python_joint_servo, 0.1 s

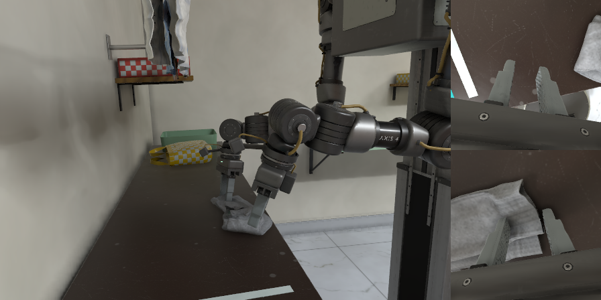R joints 4 -10 -1 88 25 -82 -35, 466 -194 816, 16 11 -98, 19 -98 -8, 42. L joints -2 -9 -3 107 4 -88 -29, 458 167 897, 30 -16 -94, -45 -89 0, 28. Torso joints 928. Base. Camera 605 752 1162, -15 -97 -20, -99 16 -4
right.servo_j([0.076, -0.171, -0.014, 1.531, 0.442, -1.431, -0.616])
right.gripper.move(0.042)
left.servo_j([-0.030, -0.150, -0.055, 1.869, 0.065, -1.534, -0.506])
left.gripper.move(0.028)
torso.move(0.928)
base.move(0.000, 0.000, 0.000)

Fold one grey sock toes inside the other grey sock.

right.servo_j([0.079, -0.171, -0.017, 1.518, 0.444, -1.431, -0.613])
right.gripper.move(0.039)
left.servo_j([-0.028, -0.150, -0.054, 1.868, 0.065, -1.535, -0.506])
